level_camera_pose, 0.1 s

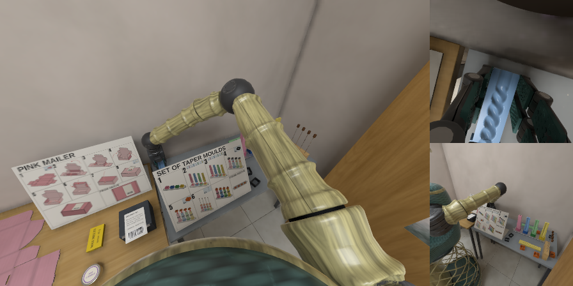R -342 697 583, -9 98 19, 89 0 46, 35. Base. Camera 720, 0 67 74, 100 0 0
R415674396491598519589500546035 B500500500

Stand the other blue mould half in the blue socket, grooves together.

R415674395491598519589500546033
